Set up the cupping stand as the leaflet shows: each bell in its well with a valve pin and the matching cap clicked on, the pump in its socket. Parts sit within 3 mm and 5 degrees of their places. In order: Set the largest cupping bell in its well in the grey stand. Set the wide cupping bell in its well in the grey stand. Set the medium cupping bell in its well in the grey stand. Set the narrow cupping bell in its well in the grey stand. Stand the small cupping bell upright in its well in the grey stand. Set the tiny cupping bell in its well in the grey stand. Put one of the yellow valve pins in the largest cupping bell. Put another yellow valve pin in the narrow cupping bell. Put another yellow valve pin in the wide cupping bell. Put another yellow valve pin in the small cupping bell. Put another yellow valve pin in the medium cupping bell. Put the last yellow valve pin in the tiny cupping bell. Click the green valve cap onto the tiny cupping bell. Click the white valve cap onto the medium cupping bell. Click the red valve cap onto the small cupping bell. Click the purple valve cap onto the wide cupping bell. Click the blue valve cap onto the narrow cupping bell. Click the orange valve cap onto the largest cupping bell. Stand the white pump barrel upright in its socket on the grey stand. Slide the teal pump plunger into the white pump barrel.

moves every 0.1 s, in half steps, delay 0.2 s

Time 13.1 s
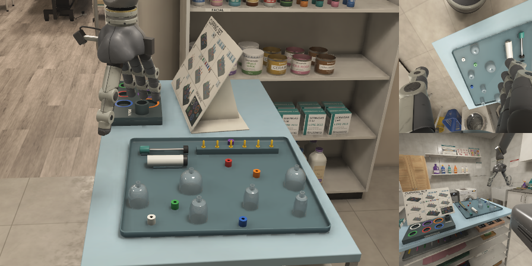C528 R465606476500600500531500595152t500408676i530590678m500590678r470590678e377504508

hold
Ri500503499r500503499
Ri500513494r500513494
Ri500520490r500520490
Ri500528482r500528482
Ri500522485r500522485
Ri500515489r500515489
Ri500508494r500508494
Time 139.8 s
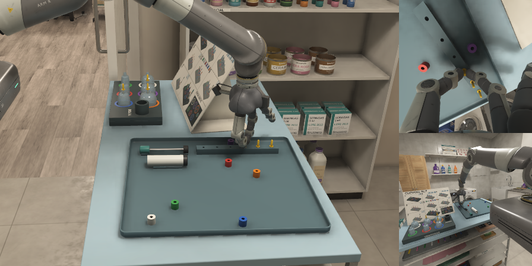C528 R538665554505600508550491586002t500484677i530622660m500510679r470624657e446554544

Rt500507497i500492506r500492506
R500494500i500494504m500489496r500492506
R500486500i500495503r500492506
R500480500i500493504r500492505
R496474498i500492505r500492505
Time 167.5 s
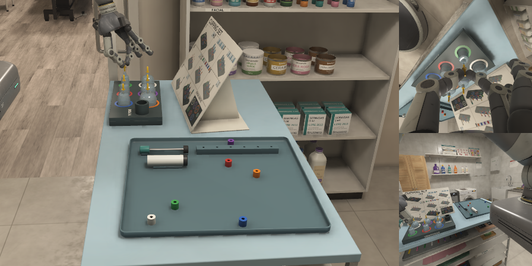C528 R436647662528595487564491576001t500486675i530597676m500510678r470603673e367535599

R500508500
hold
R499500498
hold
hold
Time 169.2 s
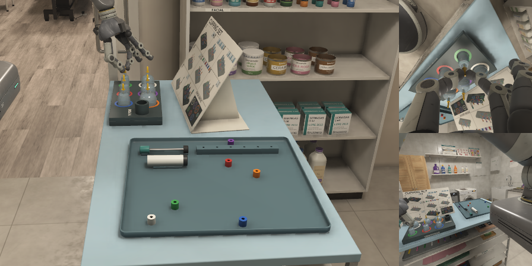C528 R436651662528595488564491576001t500486675i530597676m500510678r470603673e368537600

R501476497t500497500m500503500r500496503
R502458492t500495500m500504500r500498502
R508444469501500502500t500487500i500513492m500514500r500510493
R518440443500500504500t500485500i500520487m500517500r500515490
R526456419500500504500t500488500i500520487m500514500r500512492
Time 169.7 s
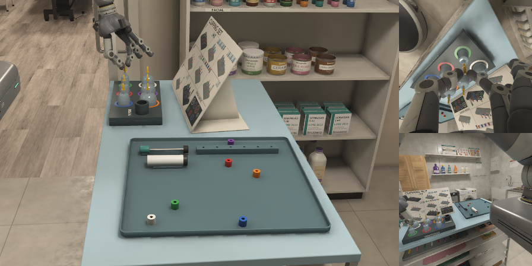C528 R437646662528595488564491576007t500483676i530598676m500513678r470602674e367534598

R529480405500500504500i500515489r500513489
R531498400500500504500i500509493
R531508400500498504500i500506495r500505496e515460457
R531512400502500503500r500503497e516466459
R529514401502500503500e521470458
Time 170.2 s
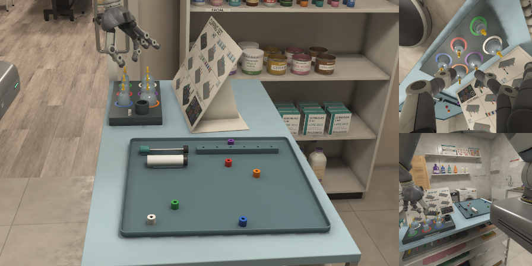C528 R443637640524596490564492576038t500468676i530621660m500530678r470618663e371518584

R531514400502500506500r500505496e526474459
R531514400502500506500r500509492
R530514398500500504500
R530514398500500504500r500505496
R531514400502500503500r500503497
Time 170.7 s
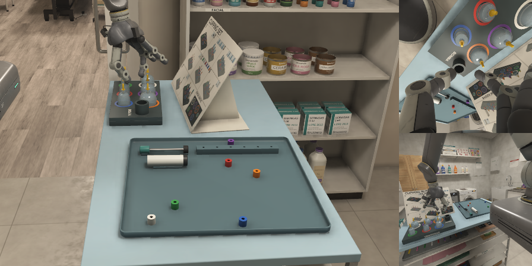C528 R452641612520598492564493577038t500468676i530624657m500530678r470620662e377510573

R531514400502500503500
R531514400500500504500r500501499
R531516400500498504500
R531514400503500505500
R531514400503500505500
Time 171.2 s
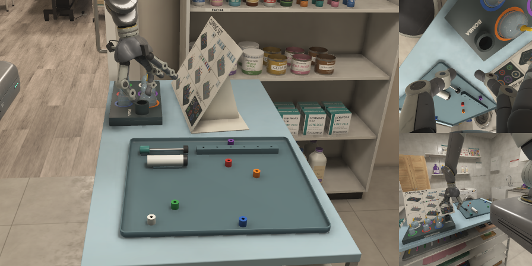C528 R460645584517598494563494577038t500468676i530624657m500530678r470625657e387505561

R530514398
R529514401500500504500e537502462
R529514401502500506500e541506460
R531516400502500503500e543508456
R531516397502500503500e544508453
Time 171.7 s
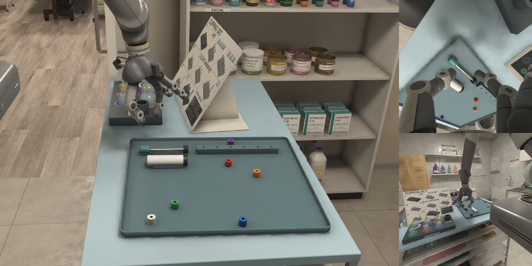C528 R469649556512599496563495578038t500468676i530624657m500530678r470625657e398505548

R531514400502500503500e542512451
R531514400502498503500e541514450
R531514400502498503500
R531514400502500503500
R531516400502500503500
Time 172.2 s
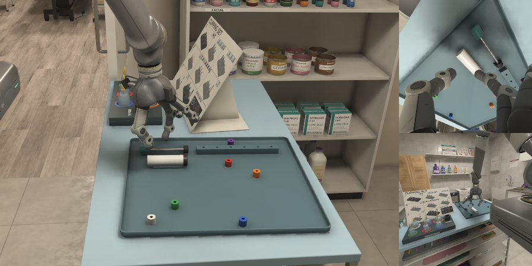C528 R477654528508600499562496578038t500468676i530624657m500530678r470625657e410508535

R531516400500500504500
R529516401500500504500
R528520403502500503500
R525522410502500503500
R521524432
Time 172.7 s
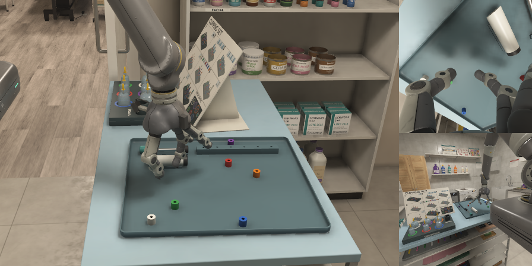C528 R486658501504600500562497579038t500468676i530624657m500530678r470625657e422514520

R514524458501500502500
R507514481
R501504494
R499498498499500498500
hold
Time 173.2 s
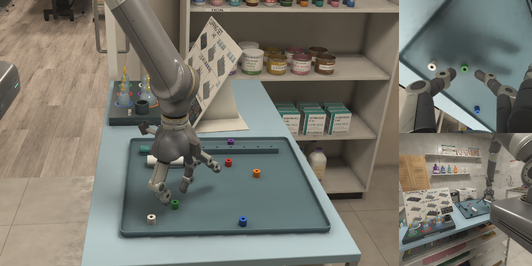C528 R491664485501600502562498579038t500468676i530624657m500530678r470625657e429522510

R500502500t500504500m500495500
R500512500
R499520503t500505500m500495500
R498522501t500504500m500494500e511512502
R500522500t500504500m500495500e511512502
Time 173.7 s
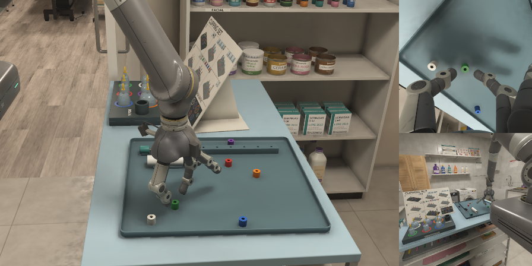C528 R490665484502600502562498579033t500470676i530624657m500527678r470625657e430522510

R500516500t500504500m500494500e509510499
R500510500t500504500m500494500e505506497
Rt500504500m500494500e502502499
R500502500t500504501m500494500
Rt500504500
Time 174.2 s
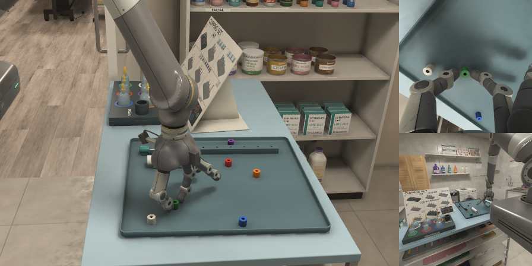C528 R490670485502600502562498579020t500476676i530624657m500519678r470625657e432525510

Rt500506498i500499501m500490496r500497502
Rt500512494i500495504m500480490r500494506
Rt500518492i500491507m500471485r500493506
Ri500492507m500473486r500492506
Rt500518493i500492506m500472487r500492506
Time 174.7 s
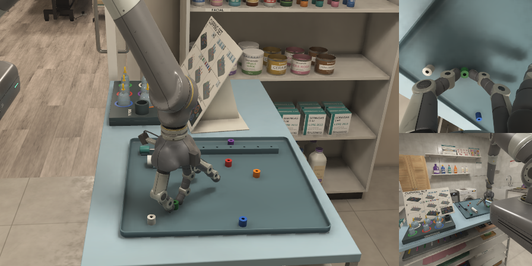C528 R490670485502600502562498579013t500479676i530623659m500515678r470622659e432525510

R498500501i500492506r500492506
Ri500492505r500492505
Ri500492505m500472486r500492505
Ri500492505r500492505
Ri500492504r500492505
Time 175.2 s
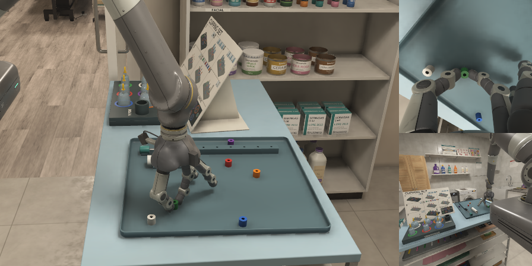C528 R490671485502600502562498579012t500479675i530610668m500515678r470611668e432525510

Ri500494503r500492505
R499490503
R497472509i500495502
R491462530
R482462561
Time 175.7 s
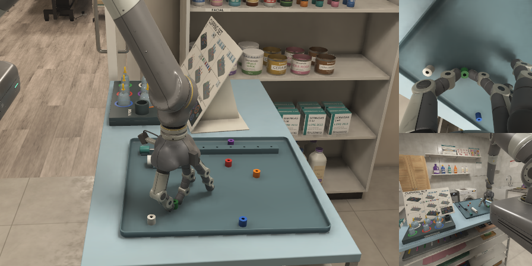C528 R490670485502600502562497579012t500479675i530600674m500514678r470599675e432524510

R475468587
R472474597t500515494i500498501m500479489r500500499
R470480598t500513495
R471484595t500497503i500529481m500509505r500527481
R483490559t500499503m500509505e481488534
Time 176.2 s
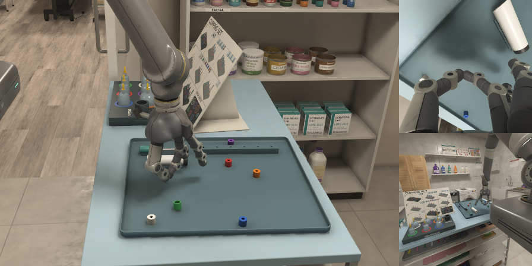C528 R485660503502600502562497579000t500486673i530596676m500503673r470598676e423515520

R495498518t500497501i500525483m500505503e495498515
Rt500506498i500504497m500492497r500503497
R501500497t500501501i500503498m500502501r500503498
Rt500501501
Rm500506502
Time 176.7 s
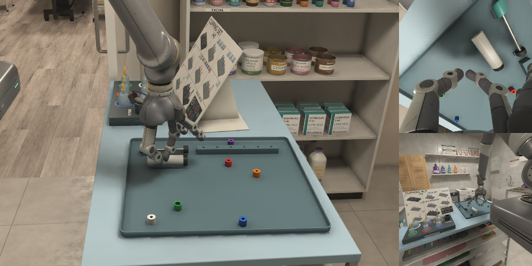C528 R481658515502600502562498579001t500484675i530623658m500508677r470623658e419512527

hold
R502500496501500502500t500495500m500507500
R505502485504498507500t500486500m500514500
R511506469509494513500t500483500m500517500
R519508452513492520500
